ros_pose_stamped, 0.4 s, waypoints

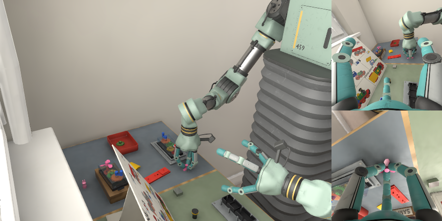R 475 -118 15, 1 0 -100, 73 68 1, 10, tips 0 -13 147, 11 7 147, -11 7 147. L 482 156 232, 44 -90 -7, -87 -44 23, 142, tips 0 82 147, 71 -41 147, -71 -41 147. Base. Camera 895 666 723, -34 -81 -47, -92 38 1
right_pose: {position: {x: 0.4746, y: -0.1182, z: 0.0153}, orientation: {x: 0.398, y: 0.917, z: 0.001, w: 0.004}}
right_gripper: {position: 0.0100}
right_thumb: {thumb_x: 0.0000, thumb_y: -0.0129, thumb_z: 0.1467}
right_index: {index_x: 0.0111, index_y: 0.0065, index_z: 0.1470}
right_middle: {middle_x: -0.0115, middle_y: 0.0065, middle_z: 0.1472}
left_pose: {position: {x: 0.4824, y: 0.1562, z: 0.2323}, orientation: {x: 0.660, y: -0.314, z: 0.534, w: 0.426}}
left_gripper: {position: 0.1421}
left_thumb: {thumb_x: 0.0000, thumb_y: 0.0820, thumb_z: 0.1466}
left_index: {index_x: 0.0711, index_y: -0.0411, index_z: 0.1465}
left_middle: {middle_x: -0.0711, middle_y: -0.0410, middle_z: 0.1465}
base: {forward: 0.0000, left: 0.0000, turn_left: 0.000}

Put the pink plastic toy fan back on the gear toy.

right_pose: {position: {x: 0.4744, y: -0.1192, z: 0.0282}, orientation: {x: 0.398, y: 0.917, z: 0.001, w: 0.003}}
right_gripper: {position: 0.0000}
right_thumb: {thumb_x: 0.0000, thumb_y: 0.0002, thumb_z: 0.1395}
right_index: {index_x: -0.0050, index_y: -0.0026, index_z: 0.1362}
right_middle: {middle_x: 0.0048, middle_y: -0.0030, middle_z: 0.1360}
left_pose: {position: {x: 0.4827, y: 0.1561, z: 0.2322}, orientation: {x: 0.660, y: -0.313, z: 0.533, w: 0.426}}
base: {forward: 0.0001, left: 0.0001, turn_left: 0.000}
